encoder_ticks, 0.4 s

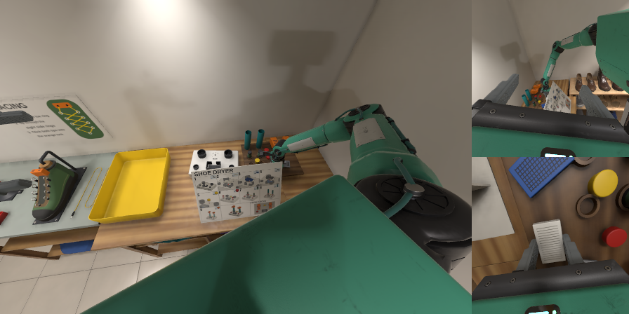R joints 66 57 -120 78 -91 36 -46, 499 -482 29, 2 6 -100, 94 -35 0, 43. L joints 33 43 2 121 131 -78 125, 430 203 663, -10 -99 -11, -92 13 -37, 110. Torso joints 852. Base. Head -27 52. Camera 122 -35 856, 55 -28 -79, -46 -89 0
2799,2700,684,2931,1012,2455,1522,43,2421,2537,2065,3430,3534,1157,3471,110,852,0,0,2048,1740,2640

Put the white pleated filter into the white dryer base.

2842,2725,665,2974,1004,2475,1537,41,2420,2537,2065,3430,3533,1156,3471,110,853,0,0,2048,1740,2639
